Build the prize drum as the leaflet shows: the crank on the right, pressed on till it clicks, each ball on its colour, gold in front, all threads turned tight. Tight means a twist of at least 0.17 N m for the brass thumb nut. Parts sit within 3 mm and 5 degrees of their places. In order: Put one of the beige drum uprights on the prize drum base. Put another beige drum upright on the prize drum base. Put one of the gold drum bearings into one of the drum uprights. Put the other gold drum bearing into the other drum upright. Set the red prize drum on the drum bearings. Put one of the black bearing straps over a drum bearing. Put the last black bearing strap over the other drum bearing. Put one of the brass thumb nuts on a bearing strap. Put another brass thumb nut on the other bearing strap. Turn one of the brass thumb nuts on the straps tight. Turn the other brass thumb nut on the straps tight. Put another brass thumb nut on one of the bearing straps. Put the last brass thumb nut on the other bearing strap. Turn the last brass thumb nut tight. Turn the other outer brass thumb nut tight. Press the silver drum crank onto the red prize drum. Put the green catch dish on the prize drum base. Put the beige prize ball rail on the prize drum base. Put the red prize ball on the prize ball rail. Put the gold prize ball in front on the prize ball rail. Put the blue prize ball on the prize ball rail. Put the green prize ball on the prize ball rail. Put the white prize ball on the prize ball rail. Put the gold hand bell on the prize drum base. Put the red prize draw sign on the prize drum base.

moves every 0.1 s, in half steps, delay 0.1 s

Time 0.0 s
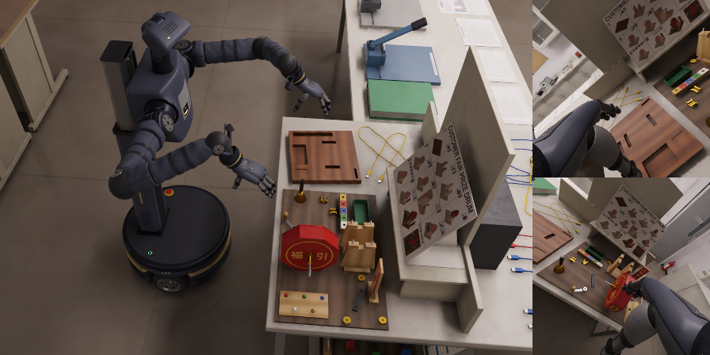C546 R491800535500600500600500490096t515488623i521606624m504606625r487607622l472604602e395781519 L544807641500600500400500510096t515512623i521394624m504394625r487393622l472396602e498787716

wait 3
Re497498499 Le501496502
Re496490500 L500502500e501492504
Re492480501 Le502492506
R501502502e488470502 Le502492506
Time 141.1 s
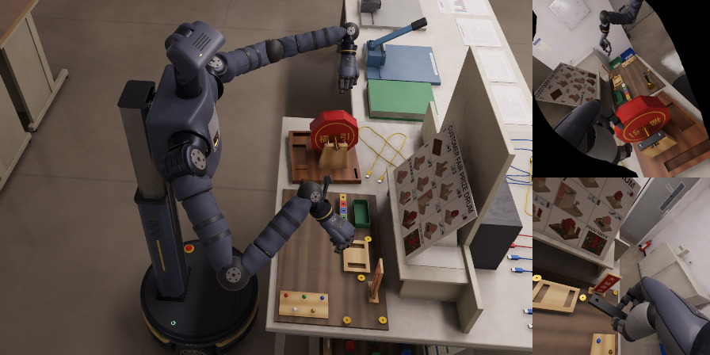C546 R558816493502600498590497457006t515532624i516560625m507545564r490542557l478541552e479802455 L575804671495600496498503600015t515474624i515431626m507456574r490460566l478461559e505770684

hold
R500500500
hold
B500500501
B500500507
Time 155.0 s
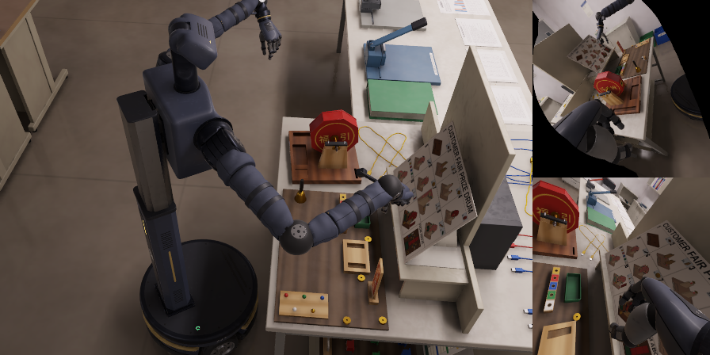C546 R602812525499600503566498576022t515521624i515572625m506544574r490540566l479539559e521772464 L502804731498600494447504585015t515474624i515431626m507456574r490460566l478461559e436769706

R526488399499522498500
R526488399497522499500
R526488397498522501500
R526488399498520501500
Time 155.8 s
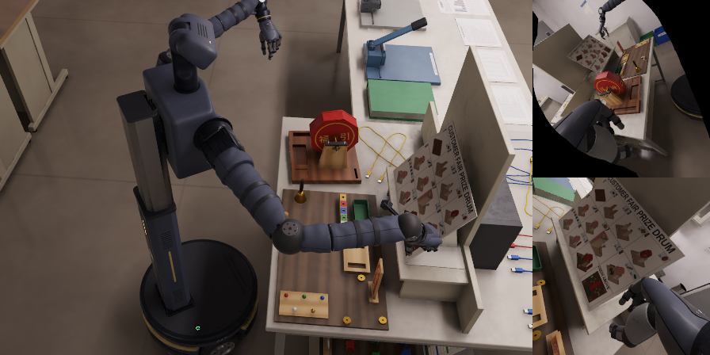C546 R616809479500600502586499551022t515521624i515572625m506544574r490540566l479539559e519767462 L502804731498600494447504585015t515474624i515431626m507456574r490460566l478461559e436769706

R547572455
R533582469498502501500
R507584474497508499500
R480576473496516500500e473516478
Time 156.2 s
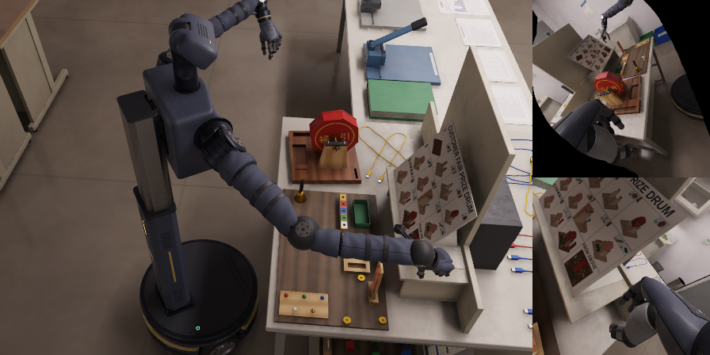C546 R624823470500600503587499549022t515521624i515572625m506544574r490540566l479539559e527774471 L502804731498600495447503585015t515474624i515431626m507456574r490460566l478461559e436769706

R457568475497520499500e443500449
R443564478497524499500
R437564481498526501500
R436568483500526500500
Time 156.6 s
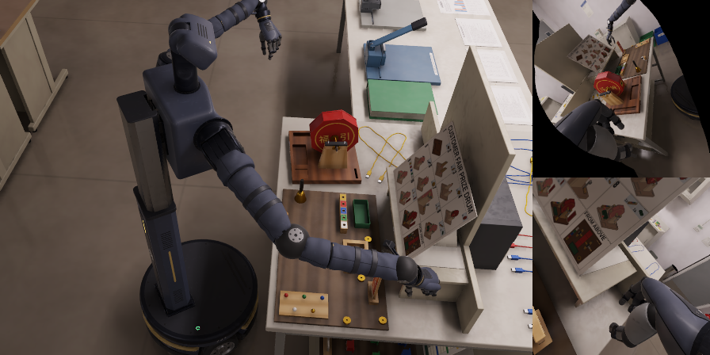C546 R616839464500600500593499536022t515521624i515572625m506544574r490540566l479539559e517775462 L502804731498600494447503585015t515474624i515431626m507456574r490460566l478461559e436770706

R436568483500526500500
R435566481498526501500
R449552483498520501500
R466534489500512500500
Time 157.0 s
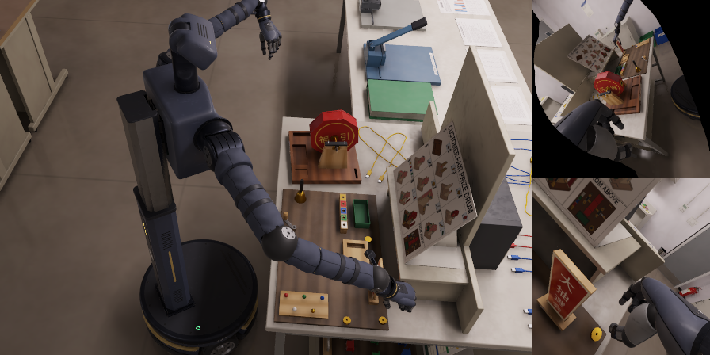C546 R602853460500600500599500516022t515521624i515572625m506544574r490540566l479539559e510765455 L502804731498600494447504585015t515474624i515431626m507456574r490460566l478461559e436770706

R483516495500506500500
R495506498
hold
hold
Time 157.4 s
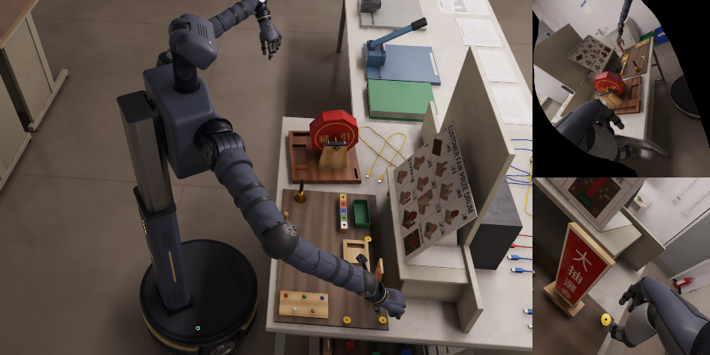C546 R597858459501600500599499510022t515521624i515572625m506544574r490540566l479539559e509763455 L502804731498600494447503585015t515474624i515431626m507456574r490460566l478461559e436770706

R500510500
R500522500501500502500
R498538501
R499548498500502500500
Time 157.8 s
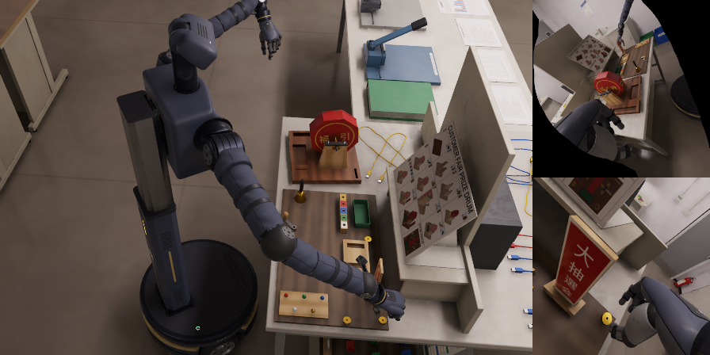C546 R597861459500600500599500510022t515521624i515572625m506544574r490540566l479539559e509766455 L502804731498600494447503585015t515474624i515431626m507456574r490460566l478461559e436770706

R497548499
R498540501
R498526501500500500500
R500514500
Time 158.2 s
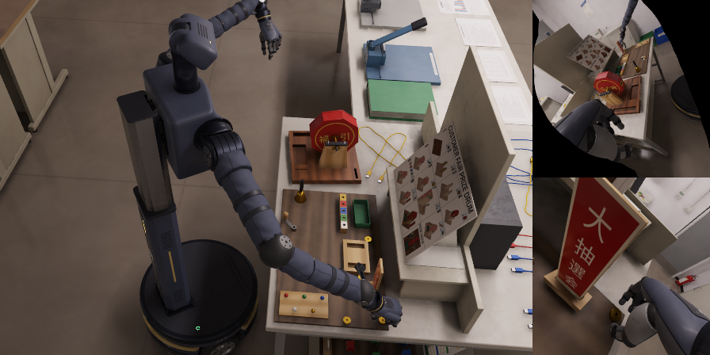C546 R597871459500600500600500510022t515521624i515572625m506544574r490540566l479539559e508779458 L502804731498600494447503585015t515474624i515431626m507456574r490460566l478461559e436770706

hold
hold
R500500500
hold
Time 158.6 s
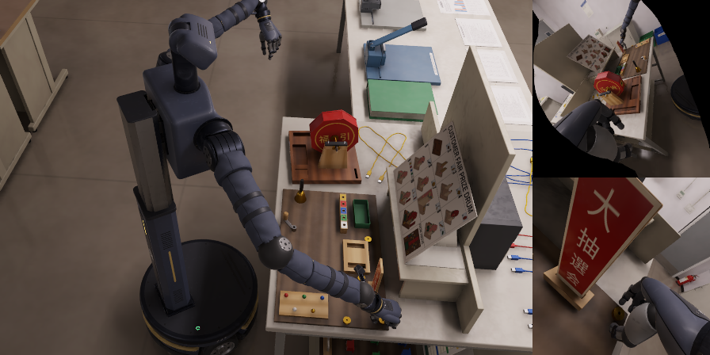C546 R597872459499600500600500510022t515521624i515572625m506544574r490540566l479539559e508780458 L502804731498600494447503585015t515474624i515431626m507456574r490460566l478461559e436770706

Rt500503500i500496500
Rt500504500i500495500
hold
Rt500503500i500495500
Rt500503500i500495500
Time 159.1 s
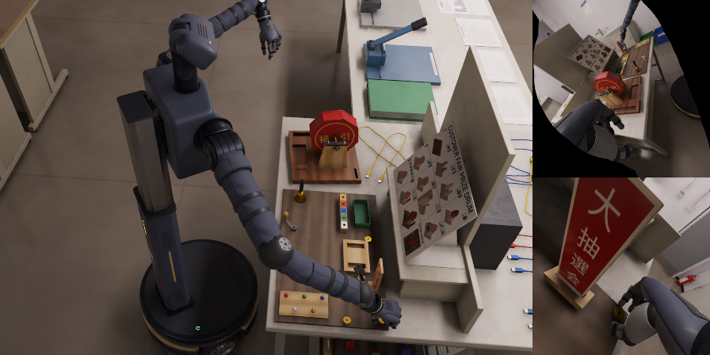C546 R597872459499600500600501510017t515525624i515568625m506544574r490540566l479539559e508780458 L502804731498600494447503585015t515474624i515431626m507456574r490460566l478461559e436770706

Ri500495500
Rt500503501i500500499
Rt500503501i500501500
Rt500504500
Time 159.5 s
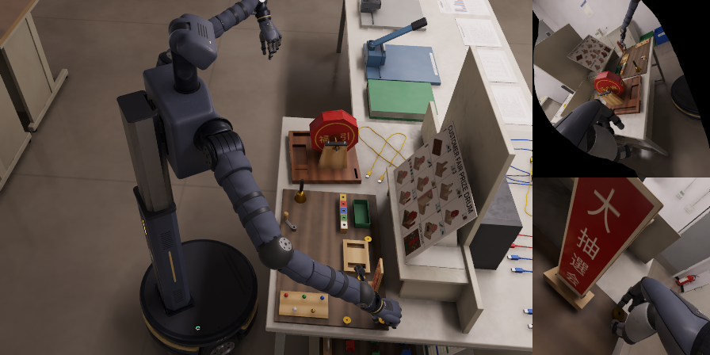C546 R597872459500600500600500510013t515527624i515566626m506544574r490540566l479539559e508780458 L502804731498600494447503585015t515474624i515431626m507456574r490460566l478461559e436770706

Rt500506499
Rt500506500
Rt500501500i500498500
Rt500504499i501493499m500500499r500501499
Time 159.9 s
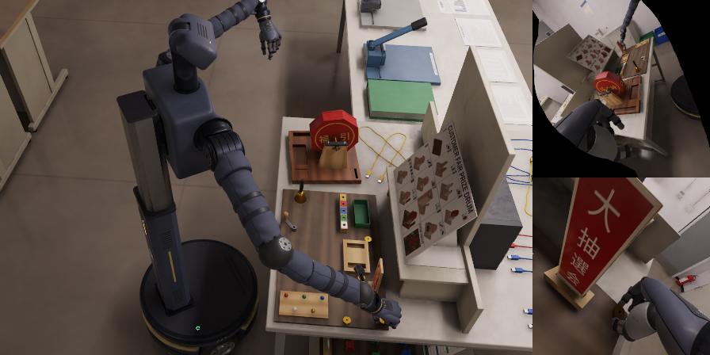C546 R597872459499600500600501510010t515531625i515567626m506544574r490540566l479539559e508780458 L502804731498600494447503585015t515474624i515431626m507456574r490460566l478461559e436770706

Rt501508497i502489497m500500497r500500497l501501498
Rt501510497i502488497
Rt501510497i502488497m500500497r500500497l501501497
Ri501488497m500500497r500500497
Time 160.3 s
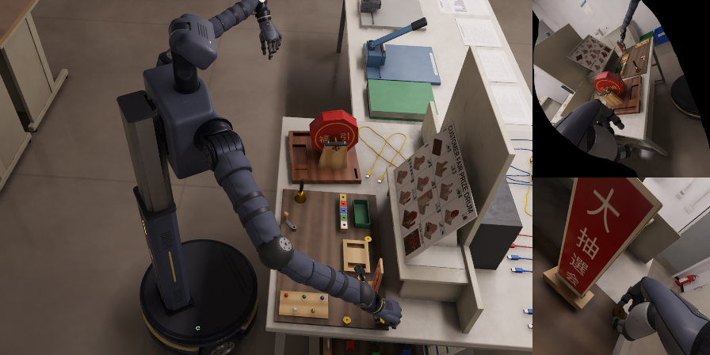C546 R597872459500600500600500509008t515532624i516566626m506544572r490540564l479539558e508780458 L502804731498600494447503585015t515474624i515431626m507456574r490460566l478461559e436770706

Rm500500497r500500497l500500498
Rm500500497r500500497l500500498
L499498498
R498494501m500500497r500501497l500501498 L500488489
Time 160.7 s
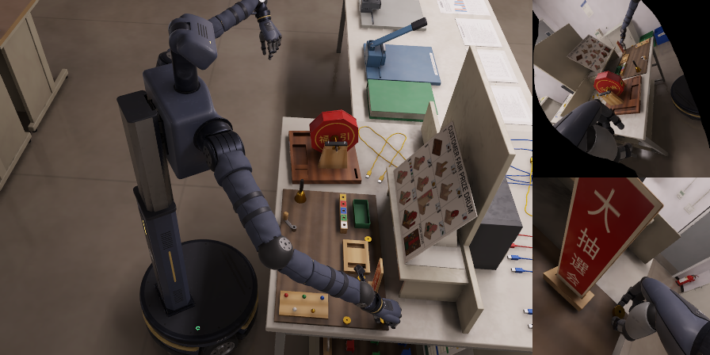C546 R597872459500600500600500510008t515532624i515566626m507544568r490540561l479540555e508780458 L502804731498600494447503585015t515474624i515431626m507456574r490460566l478461559e436770706

R500486500 L501474478
R502464499m500500497r500501498l500501498 L501460468
R504442499 L500450460
R512420498m500501498r500501498l500501498 L501456463
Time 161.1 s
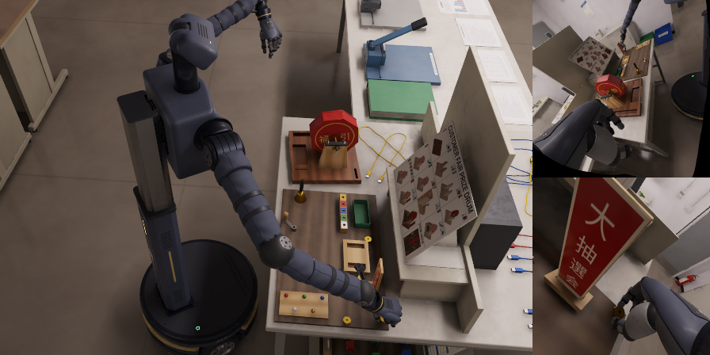C546 R597869459499600500600501509008t515532624i515565626m507544565r490541558l479541553e508776457 L503799726498600495447503585015t515474624i515431626m507456574r490460566l478461559e433769707

R523408498 L501468474
R535404498 L500484487
R542406497m500500499r499502499
R547406495
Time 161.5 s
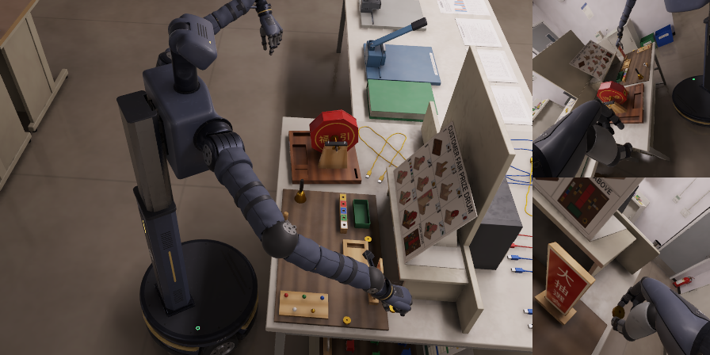C546 R602850458500600500600500510008t515532624i515565626m507545563r490542556l478542551e510760455 L503791720498600495447503585015t515474624i515431626m507456574r490460566l478461559e431768707

R547406495
R543410501 L502500499
R540414511
R527426533
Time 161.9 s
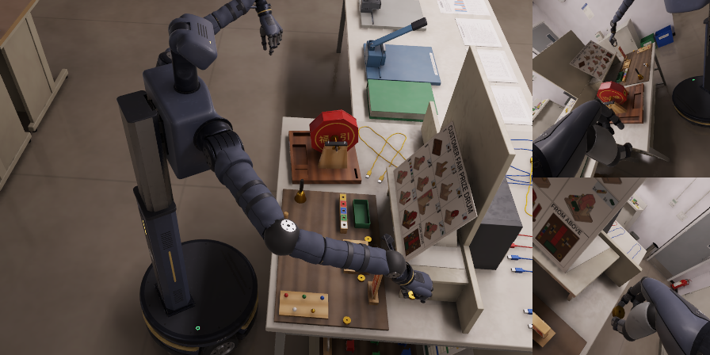C546 R612829458500600500600500510008t515532624i515565626m507545563r490543556l478542551e512760456 L503791720498600494447503585015t515474624i515431626m507456574r490460566l478461559e431769707

R513438557
R501448578
R494456592
R490458595
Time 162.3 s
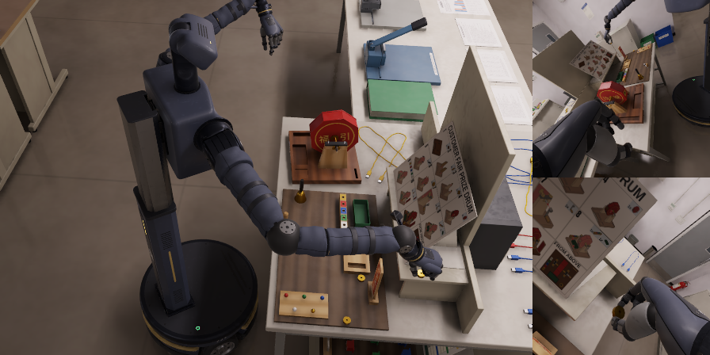C546 R616815469499600500600501509008t515532624i515565626m507545563r490543556l478542551e513761456 L503792720498600495447503585015t515474624i515431626m507456574r490460566l478461559e431769707

R490458595
R489462596
R482464596
R469466590
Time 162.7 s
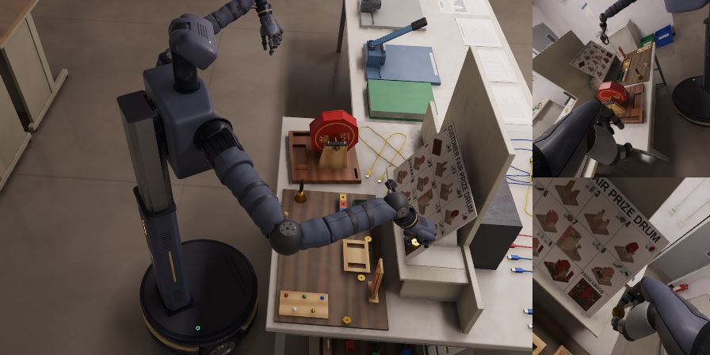C546 R613806491500600500600500509008t515532624i515565626m507545563r490543556l478542551e515763458 L503791720498600495447503585015t515474624i515431626m507456574r490460566l478461559e431769707

R453472581
R436478575
R426482572
R424484571
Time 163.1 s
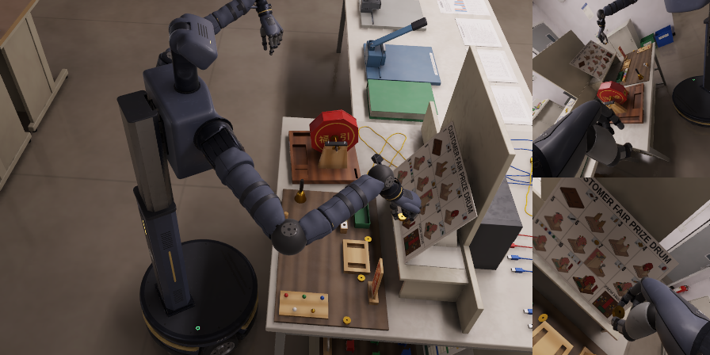C546 R603800509500600500600500509008t515532624i515565626m507545563r490543556l478542551e515763458 L503792721498600494447503585015t515474624i515431626m507456574r490460566l478461559e431768707

R424484571
R424484571 L500500500
R424484571
R423484569e522536520
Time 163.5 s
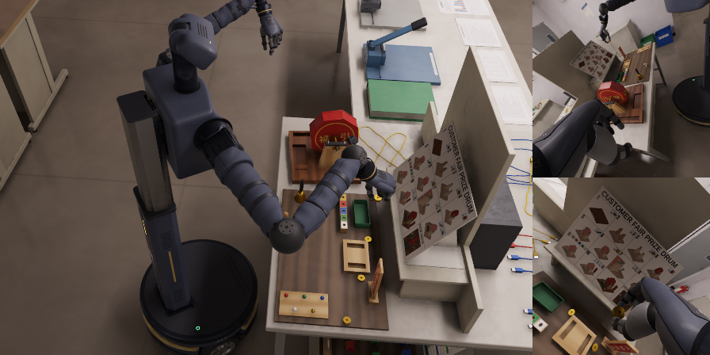C546 R586796525500600500600500509008t515532624i515565626m507545563r490543556l478542551e515761458 L503791720498600494447503585015t515474624i515431626m507456574r490460566l478461559e431769707

R423484569
R427486568
R436486562
R452490548
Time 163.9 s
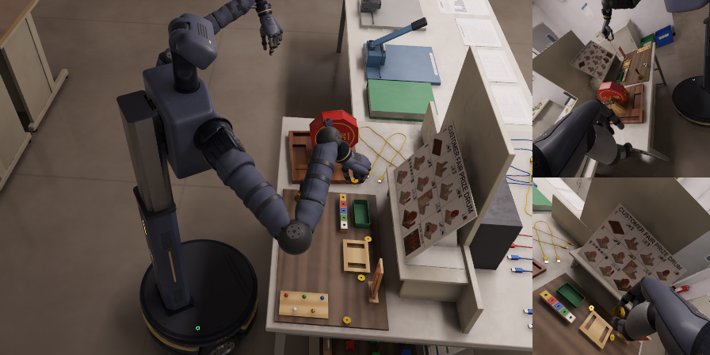C546 R569792540500600500600500509008t515532624i515565626m507545563r490543556l478542551e521771464 L503791720498600495447503585015t515474624i515431626m507456574r490460566l478461559e431768707

R469494531e527510526
R484498514
R494498502
hold
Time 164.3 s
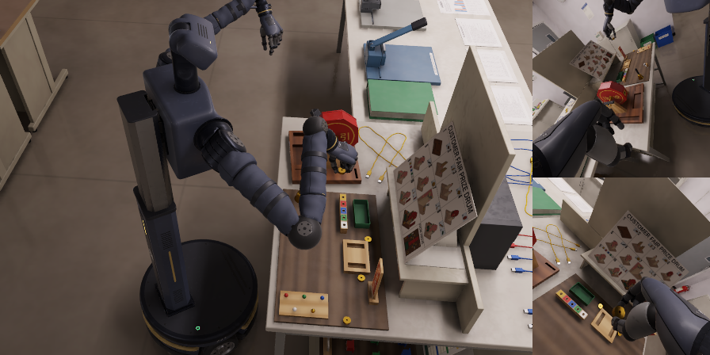C546 R562791547500600500600500509008t515532624i515565626m507545563r490543556l478542551e527775471 L503792721498600494447503585015t515474624i515431626m507456574r490460566l478461559e431769707

hold
B500500501
B499500505
B498500511
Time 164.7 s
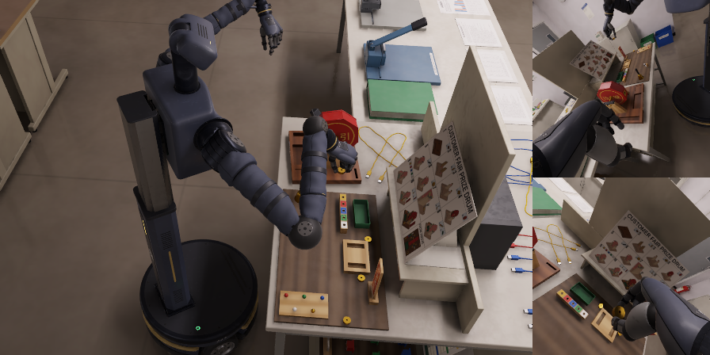C546 R562791547500600500600500510008t515532624i515565626m507545563r490543556l478542551e528775471 L503791721498600494447503585015t515474624i515431626m507456574r490460566l478461559e431769707

B496500520
Rt500510498 L496498501 B494500528
R499498503 B492500536
L496500501 B491500543
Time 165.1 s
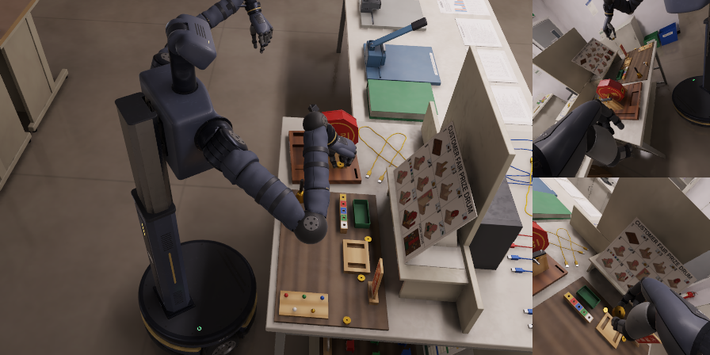C546 R561791555499600500599501516008t515532624i515565626m507545563r490543556l478542551e531775476 L490791724498600494441503581015t515474624i515431626m507456574r490460566l478461559e422769707

R498500501 B489500550
R498500501 L498500501 B488499556
B487499562
R498498501 L496498500 B485499567
